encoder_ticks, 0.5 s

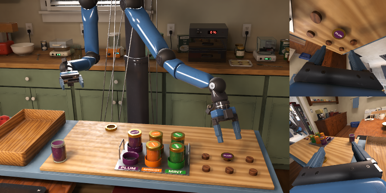R joints -31 -5 105 65 -44 114, 428 158 229, 33 93 -17, 94 -33 0, 86. L joints 90 41 44 14 -55 -27, 128 906 114, 20 50 -84, -93 38 0, 74. Torso joints 773. Base. Camera 1115 1539 731, -60 -71 -36, -76 65 -2
1695,1987,3239,2790,1548,3350,86,3067,2517,2544,2204,1422,1745,74,773,0,0,2048

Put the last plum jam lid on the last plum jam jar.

1696,1986,3252,2780,1543,3365,86,3067,2513,2566,2201,1405,1750,74,722,0,0,2048
